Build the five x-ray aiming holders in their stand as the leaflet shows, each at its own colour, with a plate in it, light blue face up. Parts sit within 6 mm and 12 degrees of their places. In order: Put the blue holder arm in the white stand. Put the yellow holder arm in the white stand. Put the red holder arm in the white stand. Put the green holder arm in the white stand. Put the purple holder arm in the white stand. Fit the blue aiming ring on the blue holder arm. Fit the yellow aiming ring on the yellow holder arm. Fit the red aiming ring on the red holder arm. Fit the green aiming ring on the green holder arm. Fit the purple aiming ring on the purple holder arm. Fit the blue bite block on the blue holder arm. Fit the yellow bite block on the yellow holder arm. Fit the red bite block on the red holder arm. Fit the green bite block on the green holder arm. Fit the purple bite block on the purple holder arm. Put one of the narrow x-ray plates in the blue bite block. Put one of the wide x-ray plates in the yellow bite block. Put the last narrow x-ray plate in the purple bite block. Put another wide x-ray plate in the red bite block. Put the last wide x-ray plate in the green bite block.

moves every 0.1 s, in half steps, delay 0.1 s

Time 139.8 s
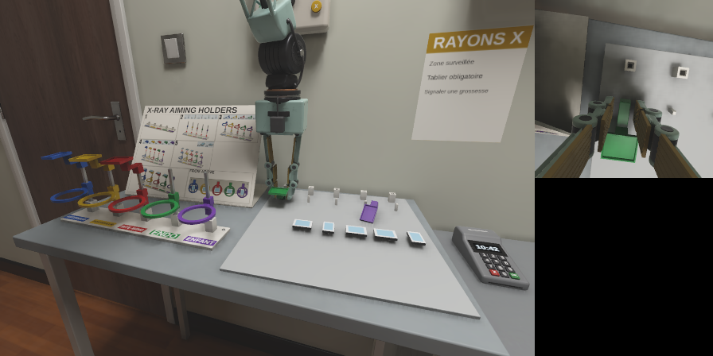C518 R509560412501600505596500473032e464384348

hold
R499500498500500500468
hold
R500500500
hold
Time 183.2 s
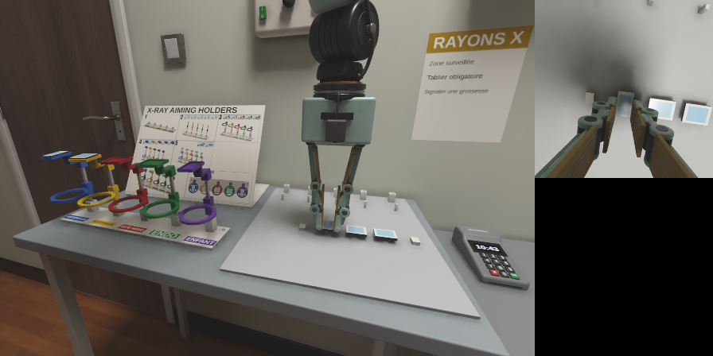C518 R530554366500600501597500474023e492365334

R458438495499500498500
R444430493498498497500
R434426493498498497500
R428430492496500498500
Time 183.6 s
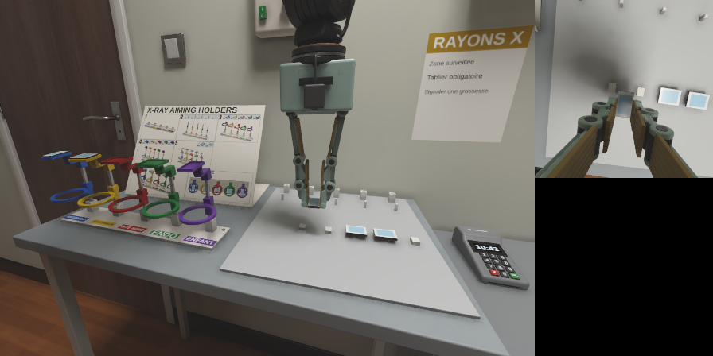C518 R517539365504600501597496475023e477350330

R423434492496500498500
R418440493495498496500
R414446491495498496500
R411452490496498498500
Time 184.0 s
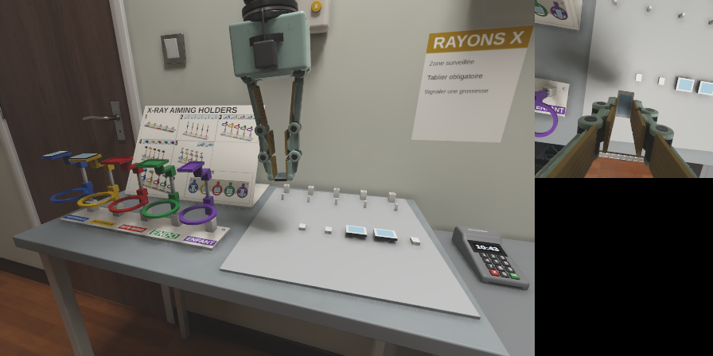C518 R501527364509600499597491476023e458337325

R409456490496498498500
R406460490496500498500
R407466488495500496500
R414476491496498498500
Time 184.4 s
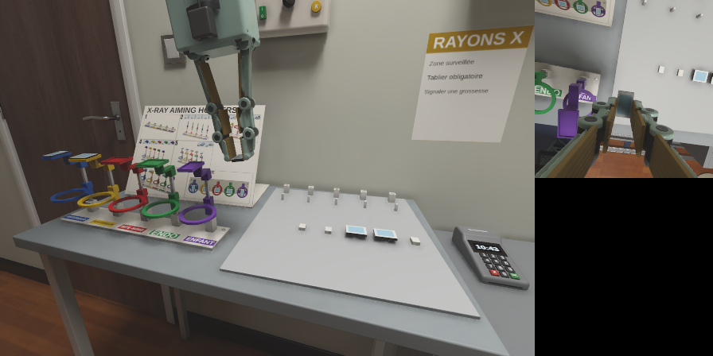C518 R480518361514599497596486477023e440328321

R423486492497498500500
R437498493497500502500
R449504494497500502500
R468510497
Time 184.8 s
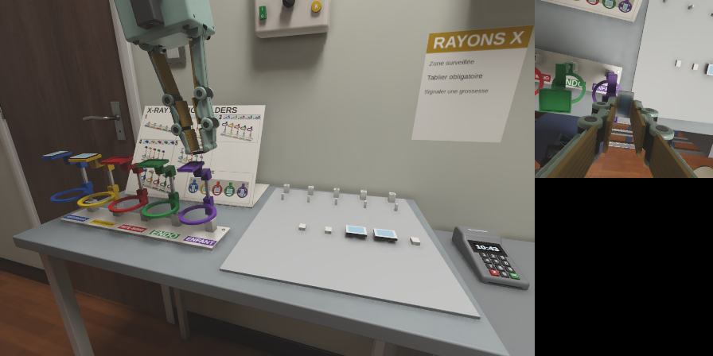C518 R465516360516599496596483478023e430325321

R480510498
R490508500
hold
R500500500
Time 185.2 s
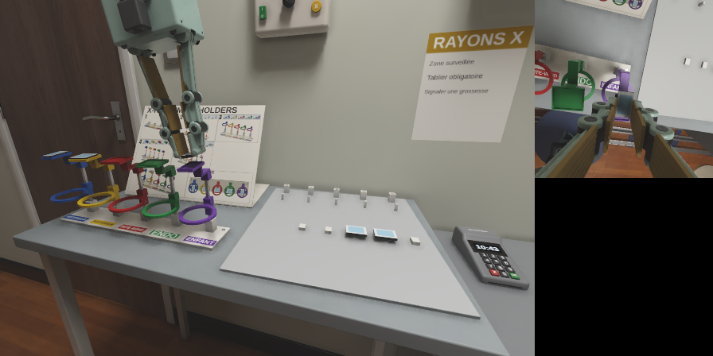C518 R463517360515599496596484478023e429326322

hold
R502500499
R501504492500498500500
R499508483
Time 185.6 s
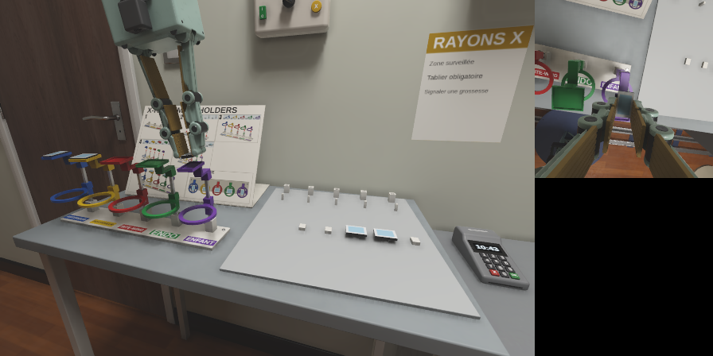C518 R463518358515599496596485479023e430325322

R499508483
R499508488
R499510493
R500510497
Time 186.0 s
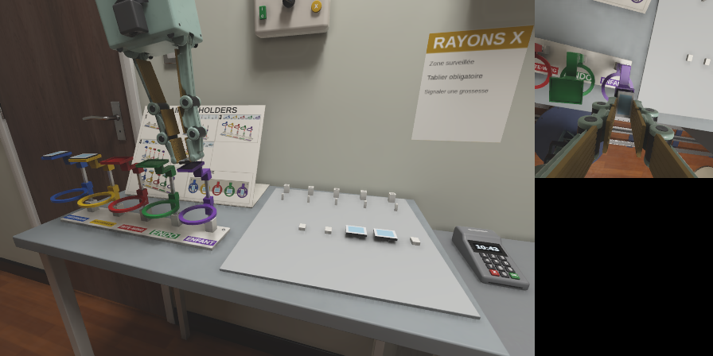C518 R463520356515599496596484479023e431326322

R500506500
R500502503501500502500
R498502501504498505500
R500502500506498508500
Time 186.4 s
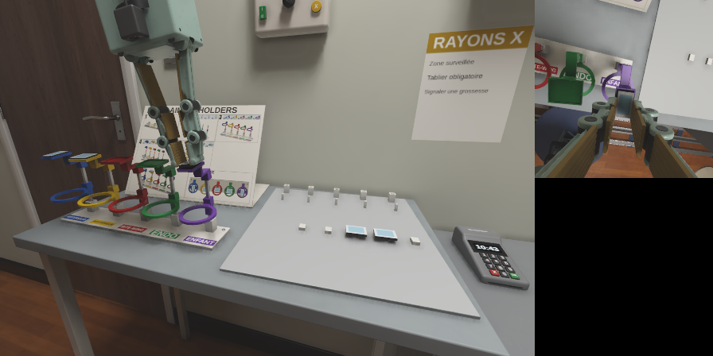C518 R463521356514599497597486479023e432326323

R502502499510500510500
R502502499511500511500
R503502498510498510514
hold
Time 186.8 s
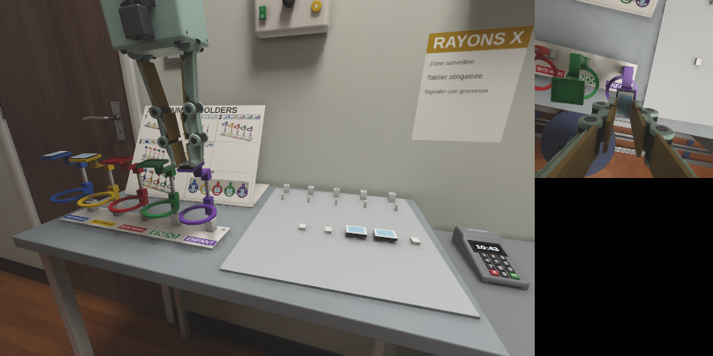C518 R463521356507600504598494479023e436326319

R500500500
R498500501
hold
hold
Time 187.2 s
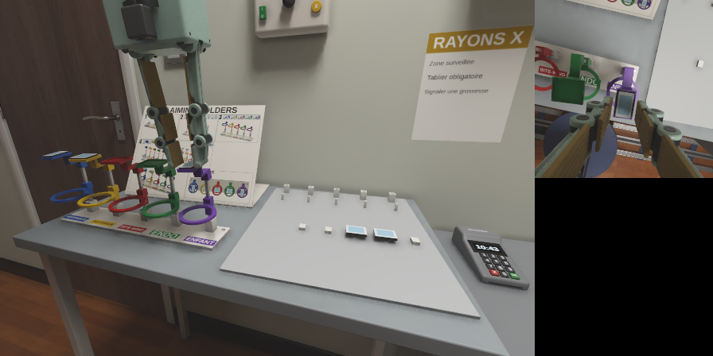C518 R464521356506600505598495479037e437326319

R507482499501508502500
R521464501500516503510
R548460500500530503500
R576470507501546504500
